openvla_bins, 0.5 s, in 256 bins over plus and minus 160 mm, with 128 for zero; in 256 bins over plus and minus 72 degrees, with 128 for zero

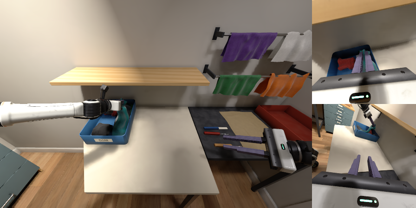R 298 161 439, -80 7 60, 33 -79 52, 29. L -224 -14 663, 11 -12 99, 99 8 -10, 9. Base. Head 0 38. Camera 576, 0 -79 -61

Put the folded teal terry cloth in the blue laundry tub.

128 128 128 128 128 128 58 128 139 152 129 131 129 6 128 128 128 128 128
